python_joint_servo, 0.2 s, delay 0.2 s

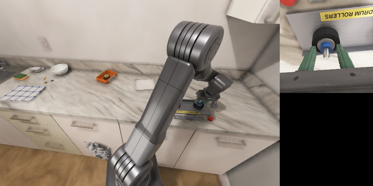R joints 55 38 79 19 49 -53, 380 -475 66, 35 -8 -93, 22 98 0, 41. Torso joints 466. Base. Camera -85 -14 600, 75 -10 -66, -13 -99 0
arm.servo_j([0.965, 0.658, 1.384, 0.335, 0.852, -0.932])
arm.gripper.move(0.041)
torso.move(0.466)
base.move(0.000, 0.000, 0.000)

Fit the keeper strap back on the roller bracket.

arm.servo_j([0.963, 0.549, 1.379, 0.297, 0.964, -0.880])
arm.gripper.move(0.058)
